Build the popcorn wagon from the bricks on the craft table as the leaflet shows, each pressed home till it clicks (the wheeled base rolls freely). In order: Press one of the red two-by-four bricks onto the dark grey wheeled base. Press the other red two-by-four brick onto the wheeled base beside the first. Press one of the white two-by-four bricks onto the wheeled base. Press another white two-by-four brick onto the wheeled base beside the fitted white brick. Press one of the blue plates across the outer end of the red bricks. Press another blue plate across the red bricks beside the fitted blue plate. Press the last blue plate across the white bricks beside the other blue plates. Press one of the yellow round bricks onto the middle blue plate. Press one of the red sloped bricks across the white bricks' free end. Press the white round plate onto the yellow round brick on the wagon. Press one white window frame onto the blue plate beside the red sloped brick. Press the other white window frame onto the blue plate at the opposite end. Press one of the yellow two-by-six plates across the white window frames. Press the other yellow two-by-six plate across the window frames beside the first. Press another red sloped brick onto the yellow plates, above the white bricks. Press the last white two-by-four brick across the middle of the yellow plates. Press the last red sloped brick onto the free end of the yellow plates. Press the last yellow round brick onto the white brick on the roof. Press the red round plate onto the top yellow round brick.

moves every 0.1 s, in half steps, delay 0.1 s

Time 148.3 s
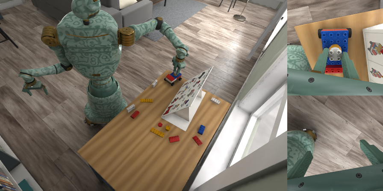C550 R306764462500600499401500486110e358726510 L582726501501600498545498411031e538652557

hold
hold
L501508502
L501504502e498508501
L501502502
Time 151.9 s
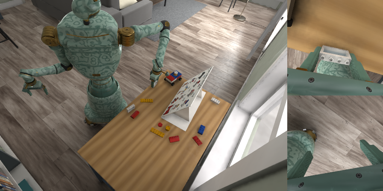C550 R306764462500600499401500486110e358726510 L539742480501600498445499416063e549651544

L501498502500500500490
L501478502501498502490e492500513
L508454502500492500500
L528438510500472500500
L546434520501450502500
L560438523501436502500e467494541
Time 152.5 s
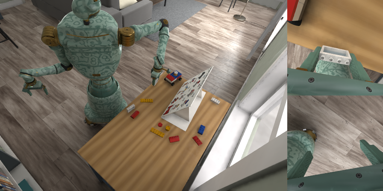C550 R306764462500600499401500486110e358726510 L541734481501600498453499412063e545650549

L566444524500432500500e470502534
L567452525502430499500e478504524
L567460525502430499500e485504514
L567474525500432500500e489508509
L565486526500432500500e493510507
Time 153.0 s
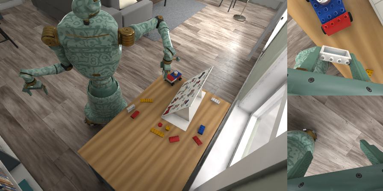C550 R306764462500600499401500486110e358726510 L558720488500600498511498401063e538650557

L561498524502434499500e500514500
L558508522502440499500e504516495
L544516516502454499500e504518495
L529520512500470500500
L514514507500484500500
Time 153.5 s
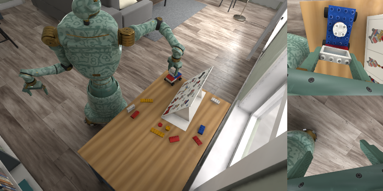C550 R306764462500600499401500486110e358727510 L573720493500600498561499421063e538653557

hold
hold
hold
L500508500501502497500
L501516502
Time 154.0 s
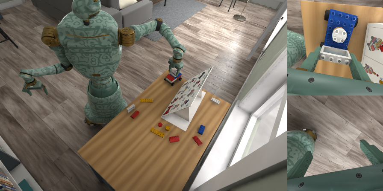C550 R306764462500600499401500486110e358726510 L575722494500600498567499426063e538655557

L500518500
L497514499
L497508499
L497504499
hold
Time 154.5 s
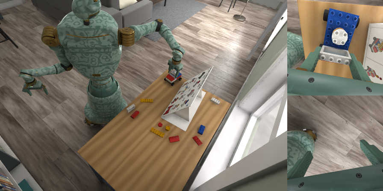C550 R306764462500600499401500486110e358726510 L575726494501600499566498425063e538656557

L498500501
L500500500
L502500499
L503502501
L501504502
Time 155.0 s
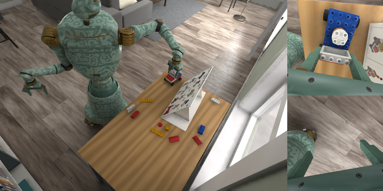C550 R306764462500600499401500486110e358726510 L574726494501600499566498425063e538656557

L501508502
L500512500
L500514500
L500514500
L501510502
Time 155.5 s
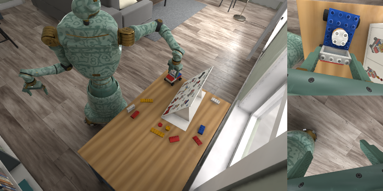C550 R306764462500600499401500486110e358726510 L575727494501600498566498425063e538656556

hold
hold
hold
hold
L500508500
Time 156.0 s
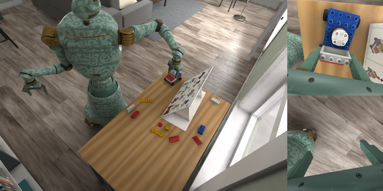C550 R306764462500600499401500486110e358726510 L575727494501600498566498425063e538656556

L500504500
L501502502
L501502502500500500510
L500500500500500500509
hold
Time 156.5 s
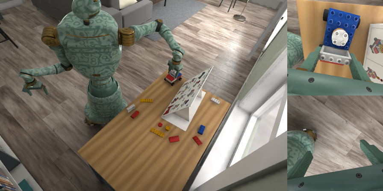C550 R306764462500600499401500486110e358727510 L575727494501600498566498425072e538656557

hold
L500496500
L500476500
L496452498e498484504
L483432485500508500500e499476503
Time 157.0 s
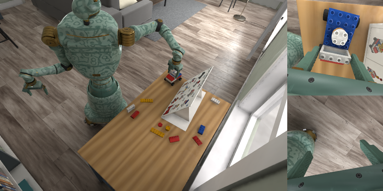C550 R306764462500600499401500486110e358727510 L575725494501600498566498425072e538655557

L465428468500520500500e507472493
L441456443502534499500e518480481
L421492427502544499506e530498466
L411514420501550502500
L409518416499550503500
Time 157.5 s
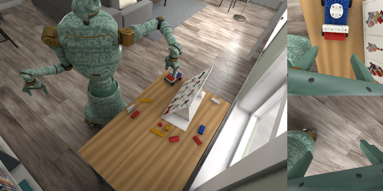C550 R306764462500600499401500486110e358727510 L563713484503600499549498413078e541651554

L409518416501550502500
L409518416500552500500
L408518419500552500500
L410518418498550501500
L410518418501550502500
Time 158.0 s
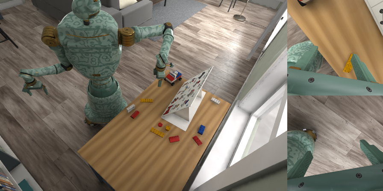C550 R306764462500600500401500486110e358726510 L540718462502600499505499400078e555651532

L409518416501550502500
L409518416500550500500
L411518415498550501500
L411518415498552501500e484504352
L411518415500552500500
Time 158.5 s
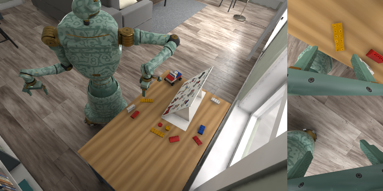C550 R306764462500600500401499486110e358726510 L516723441502600499461500408078e560653496

L413518418500548500500
L420518426498544501500
L438518442498534501500
L458518461498524501500
L479514478498512501500
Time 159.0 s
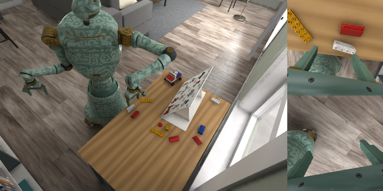C550 R306764462500600500401499486110e358726510 L495727421502600499428501431078e550655464

L493508493
L499504498
L500502500
hold
hold
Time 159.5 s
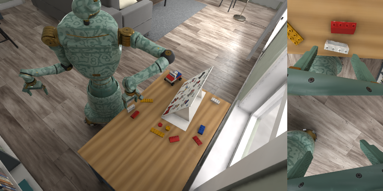C550 R306764462500600499401500486110e358726510 L492730419501600499424500434078e548656460

L499518498499500503500
L498538497501500504500
L499548498
L500546500
L500536500
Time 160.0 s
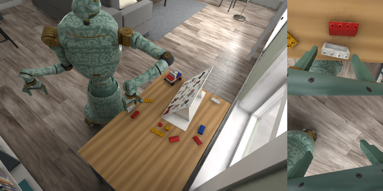C550 R306764462500600499401500486110e358726510 L491737418499600499425499434078e548659460

L500522500498500501460
L500508500498500501460
L501502502500500500460
L501500502500500500490
L501496502500500500490
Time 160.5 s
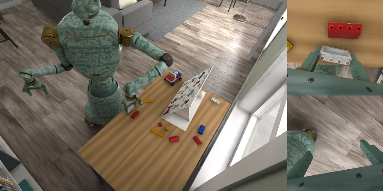C550 R306764462500600499401500486110e358726510 L492742418499600499425498434063e547662460

L503476505500502500490
L512452511500506500500
L539446537500518500500
L568450563500530500500
L584456581501538502500
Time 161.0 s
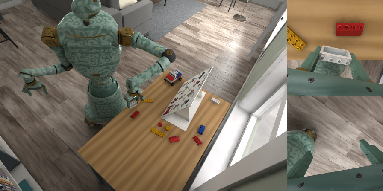C550 R306764462500600500401500486110e358726510 L495734421499600498421498439063e551658465

L589456585503542501500
L589458585502542499500
L590458587500542500500
L590460587501544502500
L590462587503544501500e486506653
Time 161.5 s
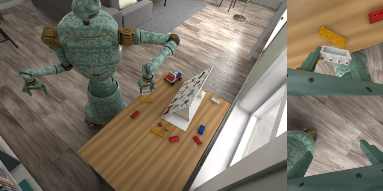C550 R306764462500600499401500486110e358726510 L521722444499600497403498475063e561653501

L593468587502544499500e468506641
L595472586500544500500e458498633
L597478589500544500500e450486621
L597482589502544499500e449478598
L597486589502544499500e450474583
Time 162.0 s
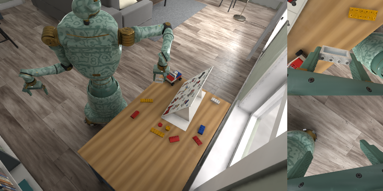C550 R306764462500600499401500486110e358726510 L543715465498600497401499511063e552652538

L597488589502544499500e452470570
L598492591499544498500e457470555
L598496591499544498500e464472540
L600498590499544498500e473474528
L597502589500544500500e482480517
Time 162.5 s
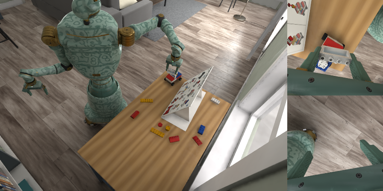C550 R306764462500600499401500486110e358726510 L571712490499600498414500552063e540645555

L591518584502542499500e493492507
L577538574501536497500
L550552546501522497500
L524552522501510497500
L507532507502504499500
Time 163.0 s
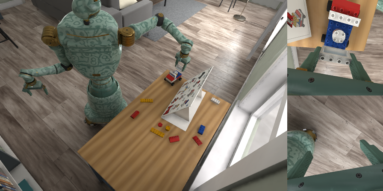C550 R306764462500600499401500486110e358726510 L589719506499600498433501574063e539645556

L501512502
hold
hold
L500506500499500498500
L500514500499500496500
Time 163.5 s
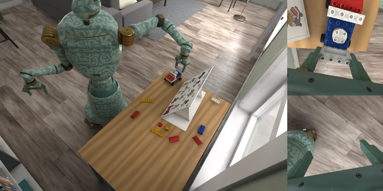C550 R306764462500600499401500486110e358726510 L590723507499600499434501575063e540646555

L500514500
L500508500
L500504500
L498504501
hold
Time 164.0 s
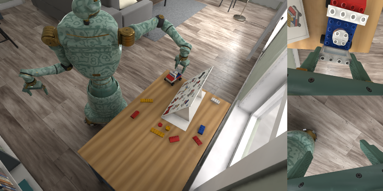C550 R306764462500600499401500486110e358726510 L590726507501600499434502575063e540647556

hold
hold
L502502499
hold
L500502500
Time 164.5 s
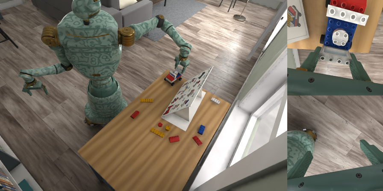C550 R306764462500600499401500486110e358726510 L590726507501600498434502575063e540647556

hold
hold
hold
L500498500
L500496500
L500494500
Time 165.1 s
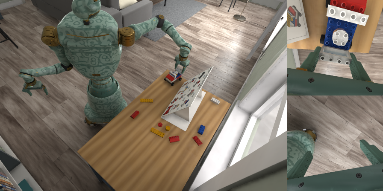C550 R306764462500600499401500486110e358726510 L590726507501600499434502575063e540647556

L500494500
hold
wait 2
L499500503
hold
L499500503
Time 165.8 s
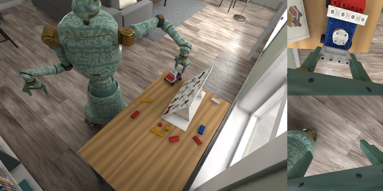C550 R306764462500600499401500486110e358726510 L590725507501600499434502575063e540647556

L499502503500502500500
L501504502
L500504500
Le496512505
L498500501
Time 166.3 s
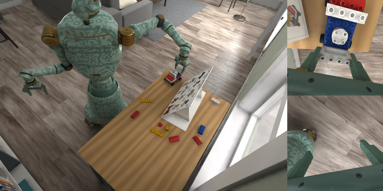C550 R306764462500600499401500486110e358726510 L590726508501600499435502576063e539647556

L500500500
hold
hold
L500500500
hold
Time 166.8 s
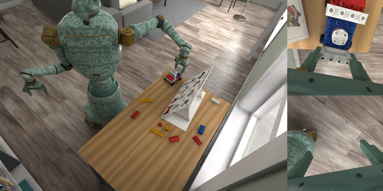C550 R306764462500600499401500486110e358726510 L590726508501600499435502576063e539648556

hold
hold
hold
L500500500500500500510
L500500500500500500509
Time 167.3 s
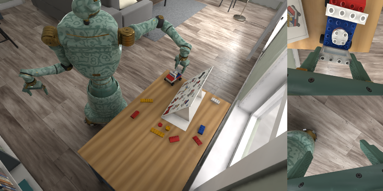C550 R306764462500600499401500486110e358726510 L590726507501600499435502576065e539648556

L500496500
L500480500
L498462501
L498456501500494500500
L499464498500486500497
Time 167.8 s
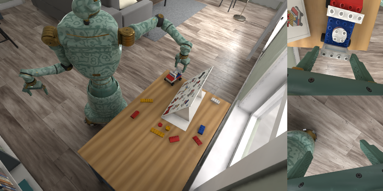C550 R306764462500600499401500486110e358726510 L590721508501600499434502575072e539646556

L497478495500470500500
L493492493500454500500
L489498491500440500500e496516505
L487500492500434500500
L489500491500434500500
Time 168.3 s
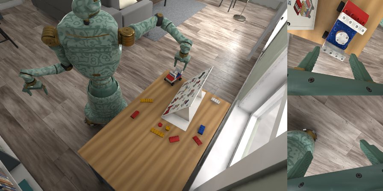C550 R306764462500600499401500486110e358726510 L588718506501600499411502546069e538645557

L489500491500434500500e496516505
L488500489500434500500e496520505
L489500491500434500500e496520505
L489500491500434500500
L489500491500434500500
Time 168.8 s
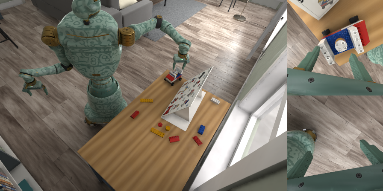C550 R306764462500600499401500486110e358726510 L585718504501600499400501493069e537650558

L488500489500434500500
L489500491500438500500e497522502
L492498491500448500500
L494500494499462498500
L496504498502480496500
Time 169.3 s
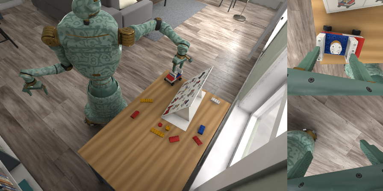C550 R306764462500600499401500486110e358726510 L583718501501600499419500441069e537654558

L497508499504492495500
L500508500504500495500
L500508500
L500508500
L500508500
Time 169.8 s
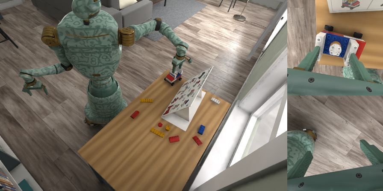C550 R306764462500600499401500486110e358726510 L582720501504600501425504434069e537655558

L500510500499500503500
L501514502496500505500
L501516502494500506500
L501516502494500506500
hold
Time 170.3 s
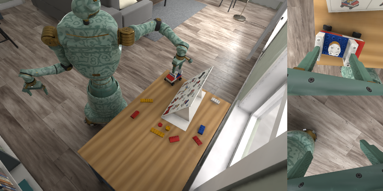C550 R306764462500600499401500486110e358726510 L582720501502600498425500434069e537656558

L500514500
hold
hold
L501508502
L501504502500500500500
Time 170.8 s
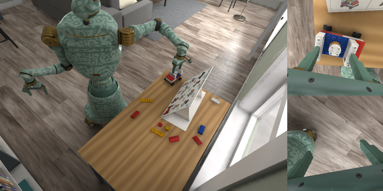C550 R306764462500600499401500486110e358726510 L582720501501600498425500434069e537656558

L500500500
L500496500
L500486500
L499476498e500496500
L494462494500502500500e500492500
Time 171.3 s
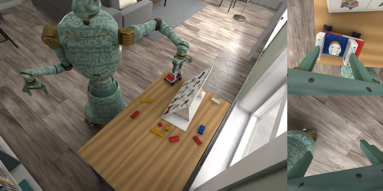C550 R306764462500600499401500486110e358726510 L582718501501600498425500434069e537655558

L485456484500506500500
L454478456500516500500
L426506427500526500540
L413522411500530500540e530512466
L409524409500530500526e536520457
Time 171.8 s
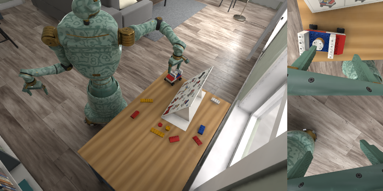C550 R306764462500600499401499486110e358726510 L571714490502600498417501444099e538653557

L408524407500532500500
L408524407500532500500
L407524406500532500500
L408524407498532501500e553508403
L408524407499532503500e552506387
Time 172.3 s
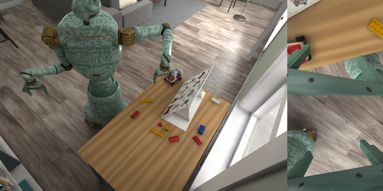C550 R306764462500600500401500486110e358727510 L547720466502600499405502470109e550655541

L408524407500532500500
L412526410500530500500
L420530419498528501500
L443536442498520501500
L467542469498512501500
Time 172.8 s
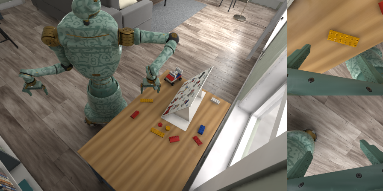C550 R306764462500600500401500486110e358726510 L525728443502600499400502496109e560653507

L487532487
L497518495
hold
hold
hold
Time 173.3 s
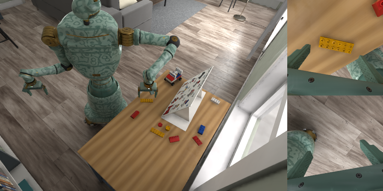C550 R306764462500600499401500486110e358726510 L522733440501600498400501499109e560653497

L499518498
L498538497499500503500
L499548498
L500546500
L500532500
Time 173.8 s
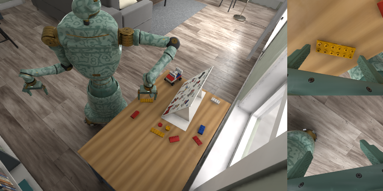C550 R306764462500600499401500486110e358726510 L521740440500600498400500499109e560654494

L500518500
L500506500
L500502500500498500460
L500500500500498500460
L500500500500500500460
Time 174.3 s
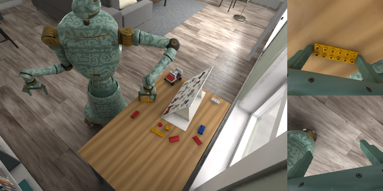C550 R306764462500600499401500486110e358726510 L521745440500600498400500498094e560655492

L498498501500500500490
L501494502500500500490
L503472505500500500490
L512450511500496500500
L538438535500486500500
L564436561500478500500
